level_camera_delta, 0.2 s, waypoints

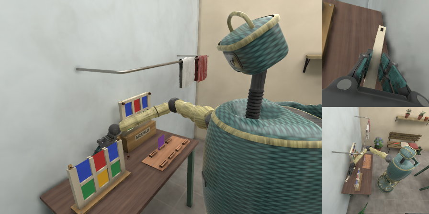R -473 719 989, -56 75 -35, -61 -9 79, 25. Base. Camera 801, -1 34 94, 100 3 0

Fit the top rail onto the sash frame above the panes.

R508457472509498504475 B500500500
